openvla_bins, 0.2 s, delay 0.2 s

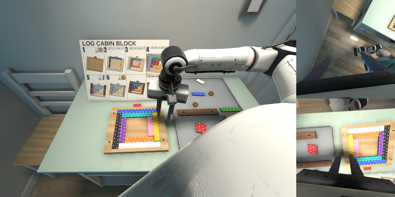R 66 70 538, -1 66 75, -98 -15 12, 31. L -439 257 62, 0 67 74, 82 -42 38, 128. Base. Head -34 48. Camera 525, 0 -67 -74

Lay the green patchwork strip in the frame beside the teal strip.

157 123 133 128 147 149 62 128 128 128 128 128 128 255 128 128 128 128 128
